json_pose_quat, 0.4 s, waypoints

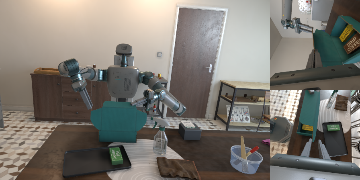R 764 -194 233, 0 41 -91, 100 0 0, 28. L 708 64 233, 60 -79 -14, -22 0 -98, 2. Base. Camera 1803 -10 617, -96 7 -25, 6 100 7
{"right": {"position": [0.764, -0.194, 0.233], "rotation": [0.147, -0.691, -0.693, -0.148], "gripper": 0.028}, "left": {"position": [0.708, 0.064, 0.233], "rotation": [0.156, -0.302, 0.691, -0.638], "gripper": 0.002}, "base": [0.000, 0.000, 0.000]}

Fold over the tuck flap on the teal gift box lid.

{"left": {"position": [0.718, 0.064, 0.244], "rotation": [0.042, -0.400, 0.707, -0.581], "gripper": 0.000}}
